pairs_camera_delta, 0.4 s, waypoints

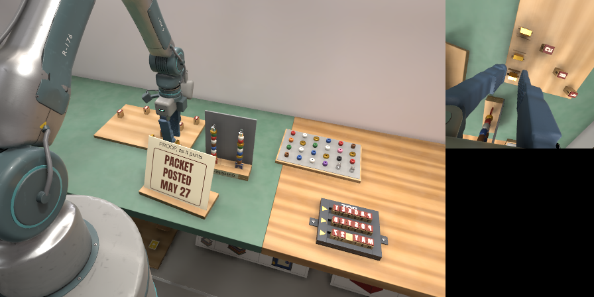R -155 -48 1008, -2 76 65, 31 -61 73, 26. Base. Camera 686, 2 -76 -65

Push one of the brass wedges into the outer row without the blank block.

position x=+0 y=+22 z=+16 rotation rx=+0.0 ry=+0.2 rz=+0.2 grip=-5 | base forward=+0 left=+0 turn_left=+0.0
